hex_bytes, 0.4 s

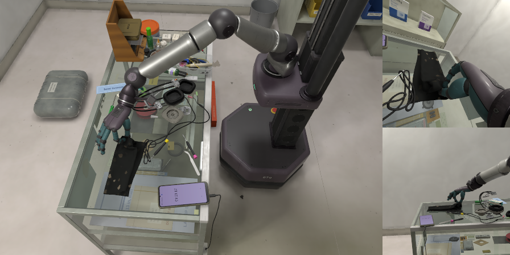R -252 854 549, -1 95 -31, -59 -26 -76, 35, tips 22 31 126, 20 39 110, 4 123 122, -14 121 116, -35 111 98. Camera 1631, 0 81 58, 100 0 0

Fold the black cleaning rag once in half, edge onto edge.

80080080080080080090A8057507FC80C89986E800800800800800800800800800
